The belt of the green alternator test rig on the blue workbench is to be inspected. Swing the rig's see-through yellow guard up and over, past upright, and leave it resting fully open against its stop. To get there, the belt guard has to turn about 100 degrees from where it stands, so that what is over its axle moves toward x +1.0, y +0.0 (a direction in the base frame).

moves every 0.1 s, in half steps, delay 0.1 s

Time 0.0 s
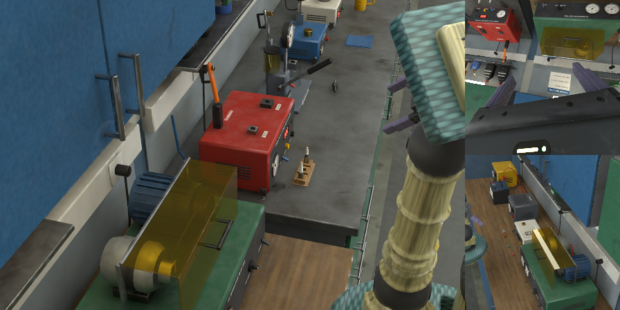C534 R580671544439568541476534409110e578634452

hold
R496504502501496498500
R488510506504492498500
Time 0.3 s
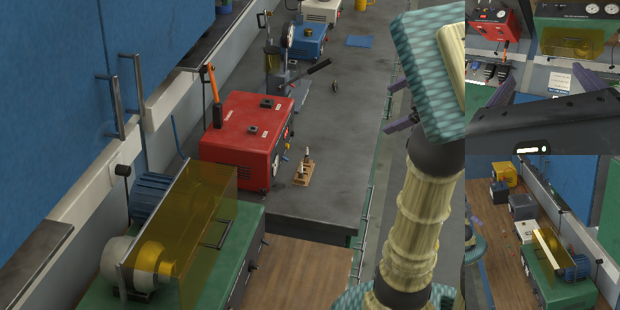C534 R580671544439568541476534409110e578634452

R476522512508482499500
R461534519514472495500
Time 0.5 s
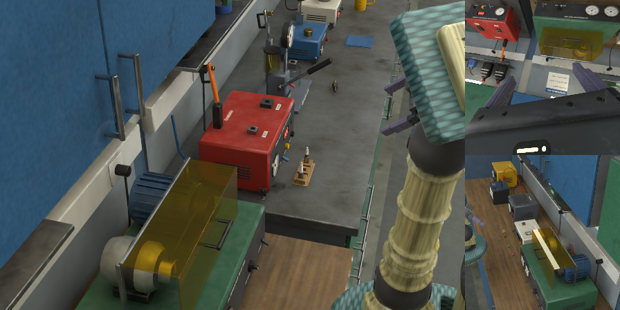C534 R578673545438567540481536409110e578634452

R447550526517464493500
R433562528520458492500
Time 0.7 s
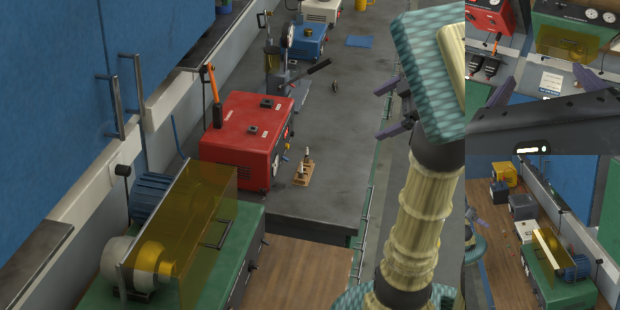C534 R573677548435567536493542410110e579634454

R427568526522456494500
R426570520524460495491
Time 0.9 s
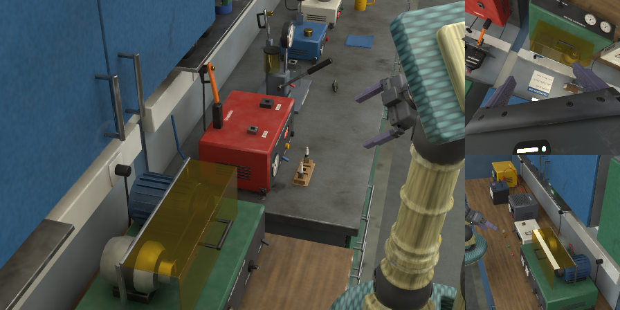C534 R566684551431566530509549413110e581633458

R427572516524462495500
R427574512522464496487
